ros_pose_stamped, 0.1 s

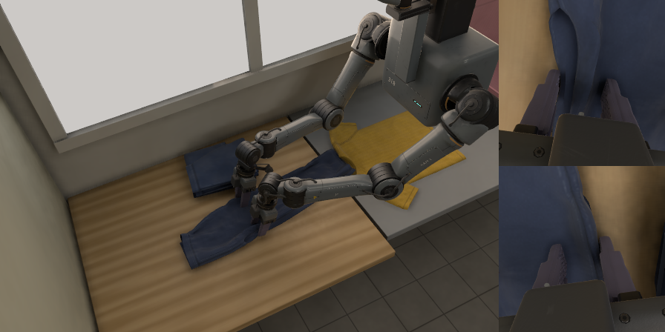R 665 -115 17, 26 9 -96, 3 -100 -9, 38. L 661 24 18, 27 -6 -96, 3 -100 7, 46. Base. Camera 979 932 1355, -22 -65 -73, -91 41 -9
right_pose: {position: {x: 0.6645, y: -0.1146, z: 0.0174}, orientation: {x: -0.990, y: -0.009, z: -0.134, w: 0.045}}
right_gripper: {position: 0.0375}
left_pose: {position: {x: 0.6609, y: 0.0239, z: 0.0175}, orientation: {x: 0.990, y: 0.018, z: 0.134, w: 0.034}}
left_gripper: {position: 0.0462}
base: {forward: 0.0000, left: 0.0000, turn_left: 0.000}

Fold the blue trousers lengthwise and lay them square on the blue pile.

right_pose: {position: {x: 0.6633, y: -0.1123, z: 0.0155}, orientation: {x: -0.990, y: -0.009, z: -0.131, w: 0.050}}
right_gripper: {position: 0.0315}
left_pose: {position: {x: 0.6601, y: 0.0211, z: 0.0145}, orientation: {x: 0.990, y: 0.018, z: 0.132, w: 0.038}}
left_gripper: {position: 0.0372}
base: {forward: -0.0001, left: 0.0001, turn_left: 0.000}
